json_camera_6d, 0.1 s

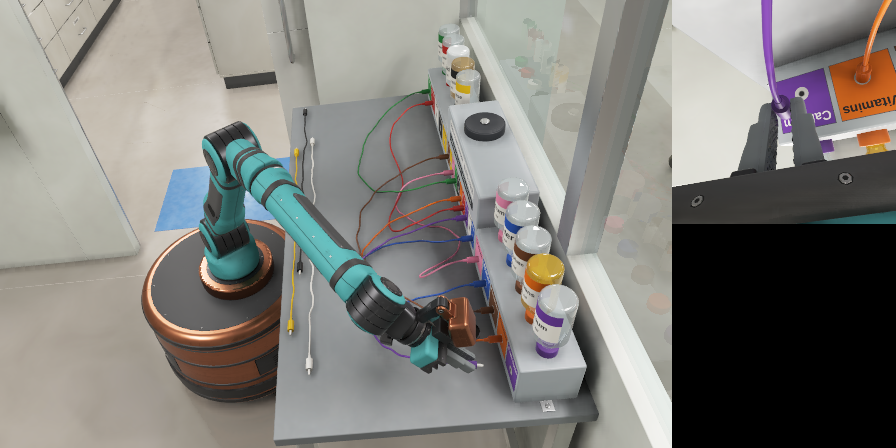R 247 259 1065, 79 52 32, 16 -68 71, 13. Camera 1031, -11 -73 -68
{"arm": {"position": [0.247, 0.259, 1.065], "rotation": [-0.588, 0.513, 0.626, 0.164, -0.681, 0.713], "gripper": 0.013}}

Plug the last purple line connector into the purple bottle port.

{"arm": {"position": [0.288, 0.275, 1.083], "rotation": [-0.590, 0.593, 0.548, -0.009, -0.683, 0.730], "gripper": 0.000}}
